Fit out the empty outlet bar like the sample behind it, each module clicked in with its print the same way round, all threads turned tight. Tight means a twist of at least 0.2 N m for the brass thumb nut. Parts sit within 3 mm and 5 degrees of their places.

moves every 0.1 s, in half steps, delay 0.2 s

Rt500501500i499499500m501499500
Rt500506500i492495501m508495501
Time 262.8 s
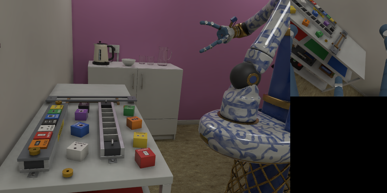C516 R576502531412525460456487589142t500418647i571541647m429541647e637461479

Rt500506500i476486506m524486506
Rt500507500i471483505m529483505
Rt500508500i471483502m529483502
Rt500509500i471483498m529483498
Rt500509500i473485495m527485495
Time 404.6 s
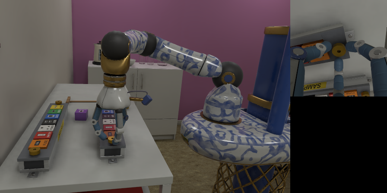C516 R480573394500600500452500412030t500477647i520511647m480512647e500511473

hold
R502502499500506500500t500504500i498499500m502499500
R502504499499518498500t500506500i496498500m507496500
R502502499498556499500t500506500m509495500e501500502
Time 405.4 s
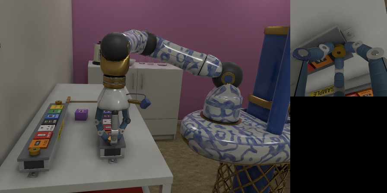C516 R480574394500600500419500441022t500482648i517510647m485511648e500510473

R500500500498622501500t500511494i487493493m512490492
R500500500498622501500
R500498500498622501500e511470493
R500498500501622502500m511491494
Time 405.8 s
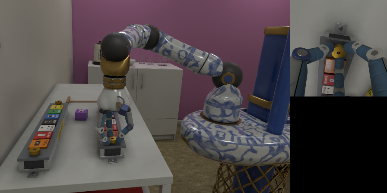C516 R480574394500600499403500524019t500483647i516509646m486510646e502504472

R500498500500620500500
R500498500498620501500e514470492
R500498500499622502500
R500498500499622502500i489493495m510490494
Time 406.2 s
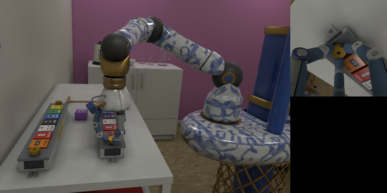C516 R480574394500600500457500590019t500483646i516509646m485510646e505497470

R502498499498622501500
R500498500498622501500e517472485
R500498500500622500500
R500498500500622500500
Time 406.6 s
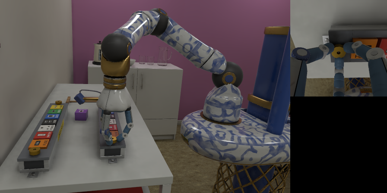C516 R480574394500600500543500590019t500482646i516509646m486510646e509490468

R500498500501622502500
R500498500501620502500
R500498500498620501500
R501498502498622501500t500511496m510489494e520476480
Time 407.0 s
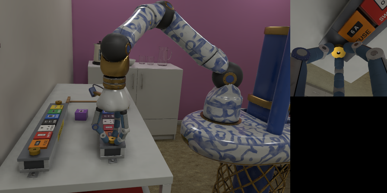C516 R480574394500600501597500524019t500482646i516509646m485510646e513484463

R501498502501622502500
R500498500501622502500
R500500500500622500500
R500500500498622501500
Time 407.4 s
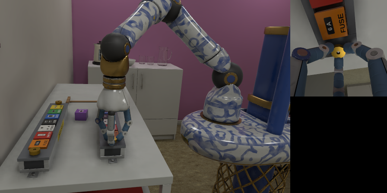C516 R480574394500600501580500440019t500482647i515509646m485509646e518478459

R501498502500620500500
R501498502500620500500
R500500500500612500500
R501498502500572500500
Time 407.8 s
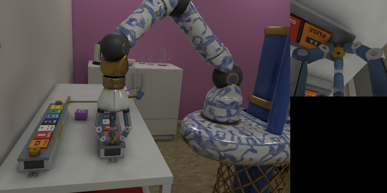C516 R480574394501600500505500400019t500482647i515509646m485509647e523474453

R501498502500528500500
hold
hold
R500494500t500508496i492494496m508492495
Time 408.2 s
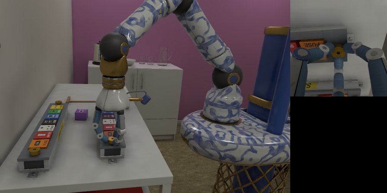C516 R480574394501600500461500408019t500482647i515509646m485509647e526472449

R500490500500490500500t500503499i497498499m503497499
R502488501500448500500t500499500i501500500m499500500e493504519
R502490501500404500500t500499500i501501500m499501500e483510527
R501496502500382500500t500499499i502501499m499501499e479516529
R499500498500380500500t500497500i503502500m498502500
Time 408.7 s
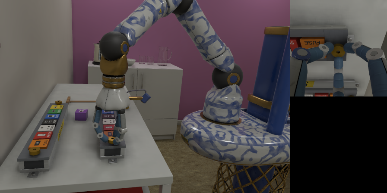C516 R480573394501600500475500403022t500481648i516510647m483509647e525472451

R500500500502378499500t500496500i503502500m496503500
R500500500502378499500t500496500i502501500m497502500
R500502500501378498500t500498500m499501500
R500500500499378498500i501500500
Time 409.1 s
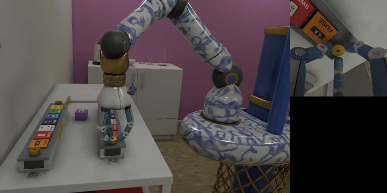C516 R480572394500600500558500418027t500478647i518511646m481511647e521475456

R500500500500378500500e475528530
R501500502500378500500
R500500500500378500500
R500500500502380499500
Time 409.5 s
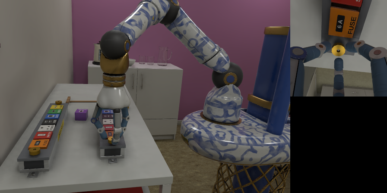C516 R480572394500600500600500494030t500476647i519512646m480512647e516481461

R502500499502378499500
R500500500502376499500
R500500500499378498500e477538523
R500500500499380498500
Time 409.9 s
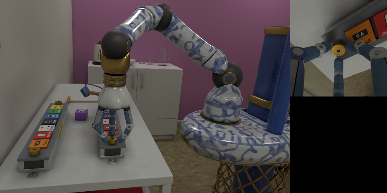C516 R480572394500600501568500574030t500476647i520512646m480512647e511487466

R501500502502380499500
R500500500502378499500
R500500500502378499500e483536513
R500500500500378500500
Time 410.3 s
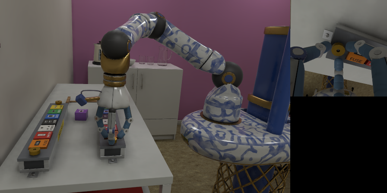C516 R480572394500600500486500599030t500476647i520512646m480512647e507494470

R500500500500378500500
R500500500502380499500
R500500500502378499500e486534504
R500498500502378499500
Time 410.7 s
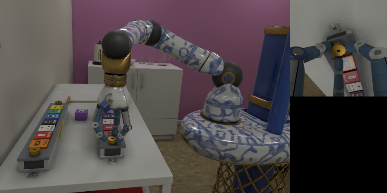C516 R480572394499600499414500552030t500476647i520512646m480512647e504501472

R500500500502378499500
R500500500502378499500e489530499
R500504500502378499500
R500508500502386499500
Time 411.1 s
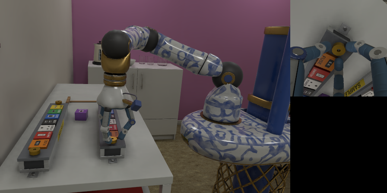C516 R480572394500600499406500466030t500476647i520512646m480512647e501507473

R502506499502426499500
R502502499502472499500
hold
hold
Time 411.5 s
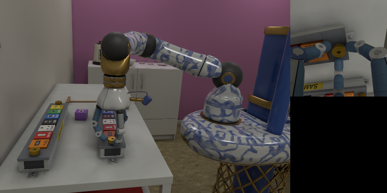C516 R480574394500600499454500411030t500476647i520512646m480512647e500512473

R498500501500504500500t500504499i498499500m503498499
R498502501500514500500t500506499i493496500m505497499
R500502500500554500500t500506500i494496500m504497500e502494499
R500502500498596501500t500505500m504498500
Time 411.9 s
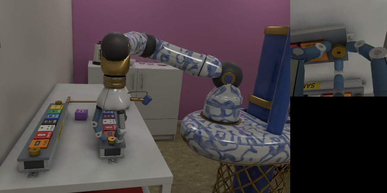C516 R480574394500600500455500411029t500477647i519512646m481512647e500512473

R500500500498618501500t500501499i497499498m502498499e506480498
R500500500498622501500t500505497i492497496m507496496
R500502500500622500500t500509495i487494493m511493493
R500500500498620501500e509474495
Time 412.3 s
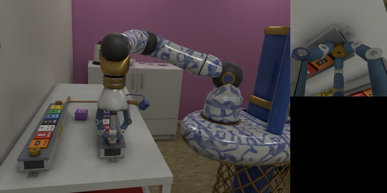C516 R480574394500600500414500450022t500481647i517509647m484510647e500509473

R500498500499622502500
R500498500499622502500e509476495
R500498500498622501500m510495495
R498498501498620501500
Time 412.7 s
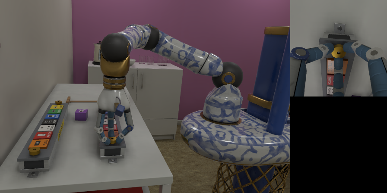C516 R480574394500600500406500534020t500482646i516508646m484508645e503503472

R498498501498622501500
R500498500498622501500
R500498500498622501500
R498500501500620500500e515470486
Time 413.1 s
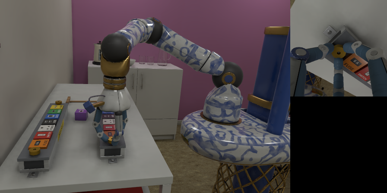C516 R480574394500600500467500594020t500482646i516509646m484509646e505497470

R498498501500622500500
R500498500501622502500
R500498500501620502500e520470482
R501498502498622501500
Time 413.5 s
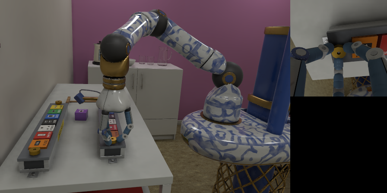C516 R480574394500600500553500585020t500482646i515509646m484509646e509490467

R501498502498622501500
R500500500500622500500
R500500500500622500500
R500498500501620502500
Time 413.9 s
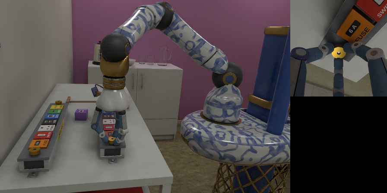C516 R480574394500600500599500514020t500482646i515509646m484509646e513484463

R500498500501622502500e520476476
R500498500500622500500
R500498500498622501500
R500498500498622501500
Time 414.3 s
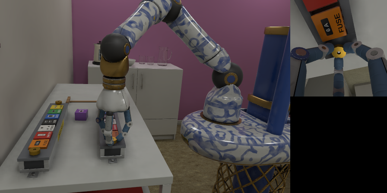C516 R480574394500600500574500433020t500482646i516509646m484509645e518478458

R500498500500620500500
R500498500500612500500
R500498500501572502500
Ri487495494
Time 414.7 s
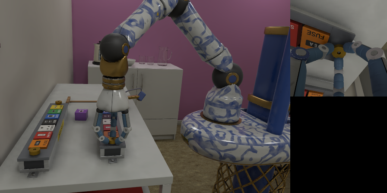C516 R480574394501600500494500400020t500482646i516509646m485509645e523474452

R500498500500504500500
hold
Rt500506498i490496496m508496497
R500492500t500502499i497499499m503499499
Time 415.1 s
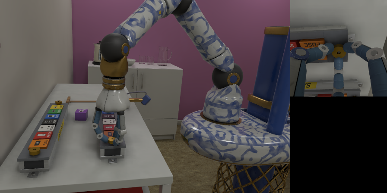C516 R480574394500600500463500407020t500482646i516509646m485509645e525472450

R500488500500492500500t500499500i501500500m499500500
R500488500500452500500t500499500i501500500m499501500
R500492500500410500500t500498500i501501500m498501500
R500498500499388498500i503502500e477518529
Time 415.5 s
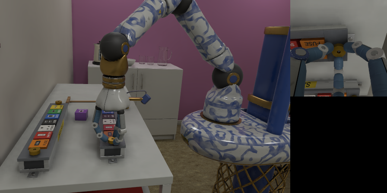C516 R479573394500600500465500406022t500481646i517509647m484509646e525472450

R500500500502382499500t500497500m498501500
R501500502502382499500m498501500
R502500499502382499500
R500500500499382498500e475526530
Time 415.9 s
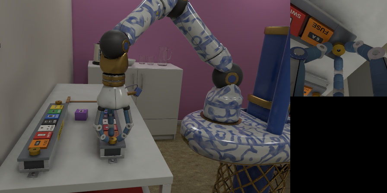C516 R480572394500600500536500407026t500479646i519511647m482510646e521475455

R500500500499382498500
R501500502500384500500
R500500500500384500500
R500500500502384499500
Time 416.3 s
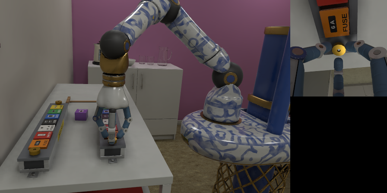C516 R480572394501600500594500467029t500477646i520511647m481511646e516480461

R500500500502382499500e477534523
R502500499500382500500
R500502500500382500500
R500506500502382499500
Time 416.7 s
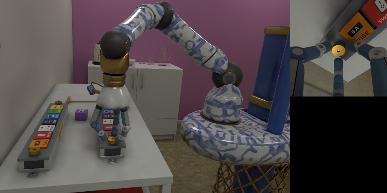C516 R480572394500600501587500549029t500477646i520511647m481511646e512486465

R500510500502392499500
R500506500499430498500
R500502500
R500500500500496500500
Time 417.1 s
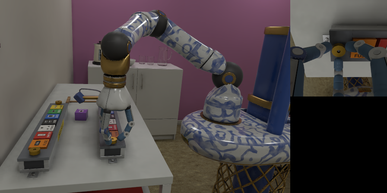C516 R480573394499600500522500598029t500477646i520511647m481511646e508492468

hold
hold
hold
hold
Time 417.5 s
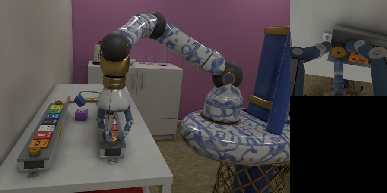C516 R480574394500600500510500599029t500477646i520511647m481511646e507493469

R501502502
hold
R500500500
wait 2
R501498498500504500500t500505500i496498500m504498500
R501498496500514500500t500510500m508496500e498502499
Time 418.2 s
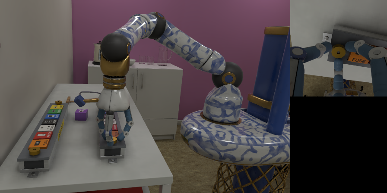C516 R480574394500600500510500599029t500477646i520511647m481511646e507493469

R501500498500552500500t500504500i496498500m503498500
R500500500500594500500t500504500i499500500m499501500
R500500500498614501500t500504498i492496497m506495497
R498500501498618501500t500510495i486493492m513492493
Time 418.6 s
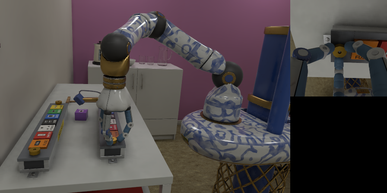C516 R480574393500600500535500593022t500483647i518510647m483510647e507493468

R501500502500620500500t500514493i480489489m518489490e520472482
R500500500501618502500m516492491
R501498502501620502500t500513493
R501498502498620501500
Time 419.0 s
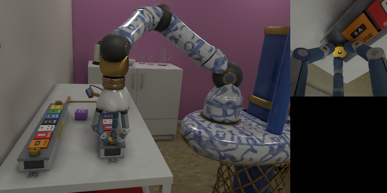C516 R480574393500600500594500534018t500484646i517509647m485507646e511486465

R501500502498620501500
R501500502500616500500e520476480
R502498501500602500500i480493490
R502498501500588500500i479496490m513488492
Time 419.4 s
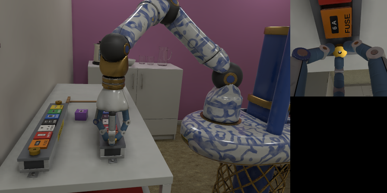C516 R479574393500600500587500451019t500484646i518506646m487510645e516480460

R502498501500578500500t500509496i484503494m506487495
R502498499500576500500t500510495i482504493m507484494
R502498499500576500500t500512494i480504492m509482492
R500500500500572500500t500513493i478504491m510480490
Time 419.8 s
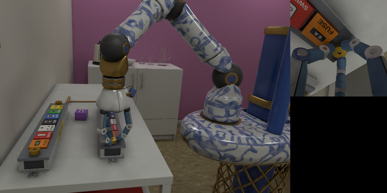C516 R479574394500600500541500409019t500484646i518502646m488514646e520476456

R500500500500546500500i477505491m510479490
R500500500500474500500i477506491m509478490
Rt501513494m509477490
hold
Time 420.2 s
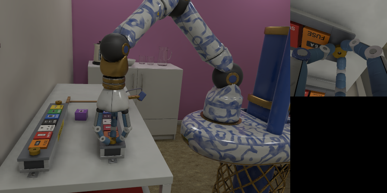C516 R480574394500600500504500400018t500484646i518503646m488513646e522474453

hold
hold
R498494499t500507497i490500496m508492496
R495488497500494500500t500500499i500499500m501500500
R495488497500460500500t500499500i501501500m499500500
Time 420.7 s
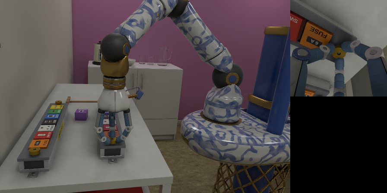C516 R480574394500600500520500402018t500484646i516505646m485511646e522474454

R498490499500420500500t500499500i500501500m498501500
R500496500500400500500t500498500i501502500m497502500
R500500500500396500500t500497500i503502500m497502500
R500500500500396500500t500496500i502503500m498500500
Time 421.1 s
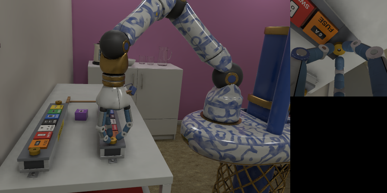C516 R479572394500600500555500417021t500482646i517506646m484512646e521475456

R500502500502396499500i502504500m498499500e476528525
R500504500502396499500
R500508500500402500500t500499500
R500506500500438500500
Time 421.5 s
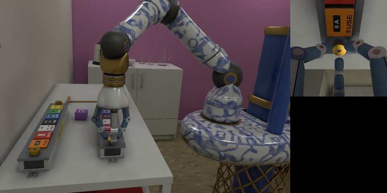C516 R480572394500600500597500477028t500478646i520509646m481512646e516479460

R500504500500478500500i500501500
hold
R500500500500500500500
Rt500501500i498500500m502499500
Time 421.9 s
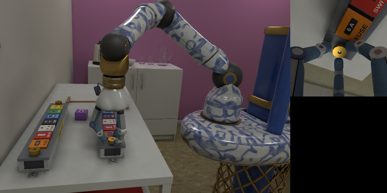C516 R479574393500600500599500514029t500478646i520511646m481512646e513483463

R499500498500502500500t500507500i493497500m507496500
R498502499500504500500t500502500i498499499m502498499
R498502499500504500500t500509496i488493494m512493493
R498502501500508500500t500516491i477486485m523487485
R498500501500518500500t500522486i469482477m530482477
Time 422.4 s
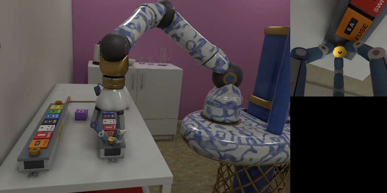C516 R479574393500600500599500513023t500482646i518511646m483510646e513483463

R498500501500526500500t500519488m529483478
R498500501500532500500t500518489m528486479
R499502502500534500500t500514492i471484479m527489481
R496504501500534500500t500512493i475486484m524491484
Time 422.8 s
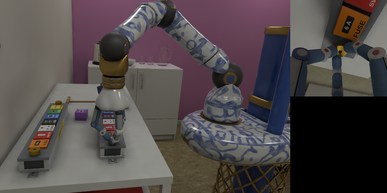C516 R480573393500600500600500499012t500489642i515508644m486503643e514483462

R497504503500534500500t500509495i479488487m521493487
R497504503500536500500t500508496i480489489m519494489
R497504503500536500500t500504498i485492493m514497493
R497506503500534500500t500501500i489495496m510499496
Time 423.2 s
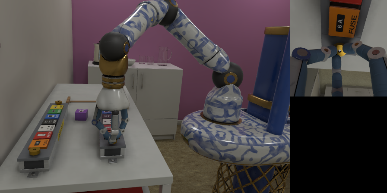C516 R479573393500600500597500475012t500489642i516508644m487503643e515481460

R499506502501534502500t500502499i487495495m510498495
R499506504501534502500t500503498i486495493m511496494
R499506504500534500500t500504498i485495493m512495494
R497506503500536500500t500505498i484495492m513494493
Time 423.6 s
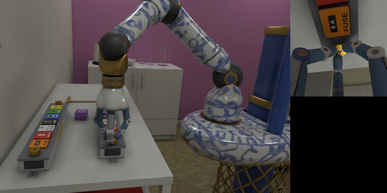C516 R479573393500600500588500452012t500488642i516506644m488505643e517479459

R499508502500536500500t500505497i482494491m513493492
R499508504500534500500t500506497i481494490m514492491
R499508504500534500500t500507496i480494489m515491490e500498500
R499508504500536500500t500508496i479493489
